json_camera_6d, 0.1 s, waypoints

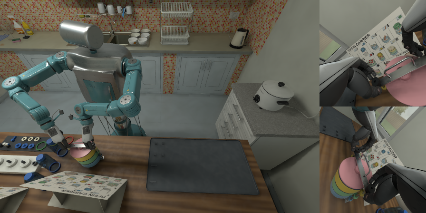R -559 222 854, 0 67 75, 62 59 -52, 32, tips 15 23 125, 21 70 126, 4 70 125. L -403 220 852, 0 67 74, -25 -72 65, 32, tips 15 -24 125, 21 -71 125, 4 -71 125. Base. Camera 991, 0 -67 -74
{"right": {"position": [-0.559, 0.222, 0.854], "rotation": [0.787, -0.459, 0.412, 0.617, 0.588, -0.522], "gripper": 0.032, "thumb": [0.015, 0.023, 0.125], "index": [0.021, 0.070, 0.126], "middle": [0.004, 0.070, 0.125]}, "left": {"position": [-0.403, 0.220, 0.852], "rotation": [-0.968, 0.184, -0.169, -0.250, -0.720, 0.648], "gripper": 0.032, "thumb": [0.015, -0.024, 0.125], "index": [0.021, -0.071, 0.125], "middle": [0.004, -0.071, 0.125]}, "base": [0.000, 0.000, 0.000]}

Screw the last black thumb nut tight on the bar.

{"right": {"position": [-0.559, 0.223, 0.852], "rotation": [0.490, -0.649, 0.582, 0.872, 0.358, -0.334], "gripper": 0.032, "thumb": [0.015, 0.023, 0.125], "index": [0.021, 0.070, 0.126], "middle": [0.004, 0.070, 0.125]}, "left": {"position": [-0.402, 0.222, 0.852], "rotation": [-0.801, 0.444, -0.401, -0.598, -0.592, 0.540], "gripper": 0.032, "thumb": [0.015, -0.024, 0.125], "index": [0.021, -0.071, 0.125], "middle": [0.004, -0.071, 0.125]}, "base": [0.000, 0.000, -0.001]}
